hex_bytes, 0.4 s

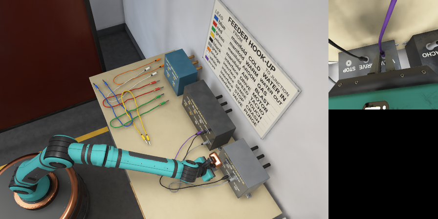R 292 1293 463, 69 65 32, -42 0 91, 12. Camera 1352, 2 85 53, 100 -3 0

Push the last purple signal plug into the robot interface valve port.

7B68048558128057ECFFA
